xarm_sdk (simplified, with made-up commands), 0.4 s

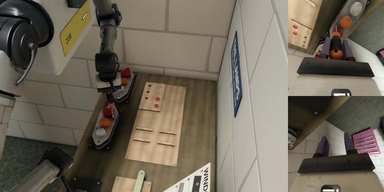R -4 -207 116, -38 23 -90, -51 -86 0, 44. L 106 137 193, 0 0 -100, -92 -40 0, 31. Camera 423 -656 1010, -15 70 -70, 98 20 -1
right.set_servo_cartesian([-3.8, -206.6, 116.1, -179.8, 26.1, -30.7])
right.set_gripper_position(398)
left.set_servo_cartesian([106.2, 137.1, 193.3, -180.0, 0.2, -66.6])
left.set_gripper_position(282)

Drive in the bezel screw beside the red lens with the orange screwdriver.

right.set_servo_cartesian([-3.9, -207.2, 116.2, -179.8, 26.1, -30.7])
left.set_servo_cartesian([106.1, 137.1, 193.3, -180.0, 0.2, -62.7])
left.set_gripper_position(4)
